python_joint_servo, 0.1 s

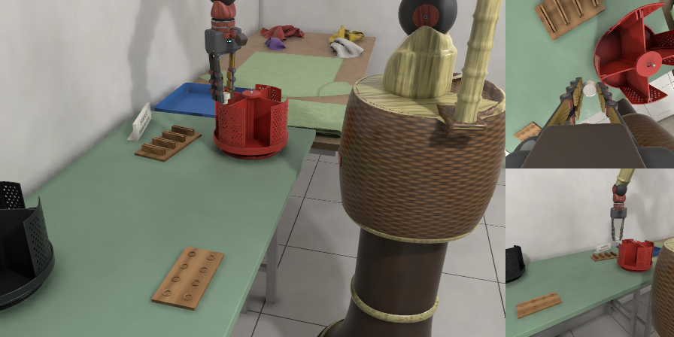R joints 17 14 32 100 0 33 29, 521 -151 219, 0 0 -100, -72 -69 0, 29. Torso joints 398. Base. Camera 376 1228 699, 4 -89 -46, -100 -5 1
arm.servo_j([0.304, 0.248, 0.559, 1.751, 0.005, 0.577, 0.500])
arm.gripper.move(0.029)
torso.move(0.398)
base.move(0.000, 0.000, 0.000)

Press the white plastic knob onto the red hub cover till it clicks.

arm.servo_j([0.408, 0.198, 0.558, 1.795, -0.008, 0.592, 0.396])
arm.gripper.move(0.015)
